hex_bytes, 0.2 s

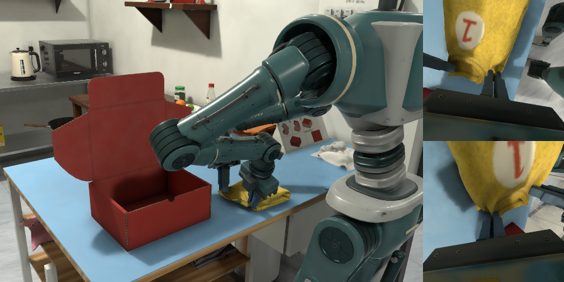R 54 544 1087, 1 81 -58, 58 -48 -66, 4. L 136 538 1002, -6 94 35, 58 32 -75, 5. Base. Camera 570, 1 33 94, 100 -3 0

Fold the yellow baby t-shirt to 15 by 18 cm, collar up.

800800800800800800DB6800800800800800800DB3800800800
